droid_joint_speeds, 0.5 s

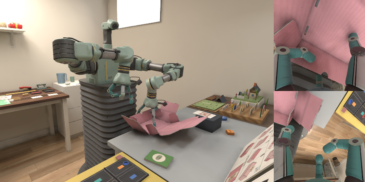R joints 107 38 -97 124 -119 118 -44, 394 -187 994, 1 -19 -98, -1 -98 19, 63, tips 0 -81 147, 16 9 109, -17 9 108. L joints 84 23 -103 114 -122 100 33, 366 78 826, -16 8 -98, 87 -46 -18, 111, tips 0 90 144, 17 -9 108, -71 -41 146. Torso joints 336. Base. Camera 1034 -678 1236, -70 67 -22, 69 72 1

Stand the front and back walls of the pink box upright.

[0.01, -0.01, 0.00, 0.00, 0.00, 0.01, -0.01, 0.55, 0.000, 0.000, 0.000, 0.000, 0.000, 0.000, 0.000, 0.000, 0.000, 0.00, 0.00, 0.00, 0.00, 0.00, 0.00, 0.00, 0.33, 0.000, -0.011, 0.005, 0.000, 0.000, 0.000, 0.000, 0.000, 0.000, 0.000, 0.000, 0.000, 0.000]
